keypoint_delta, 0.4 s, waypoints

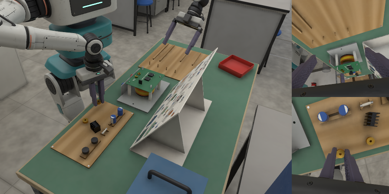R -162 640 709, 0 100 0, -79 0 -61, 20. L 180 558 1048, -42 77 -48, 75 0 -66, 128. Base. Camera 686, 3 65 76, 100 -5 0

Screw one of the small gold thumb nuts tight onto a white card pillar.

R556460623478501493524501506 L501500500 B500500500
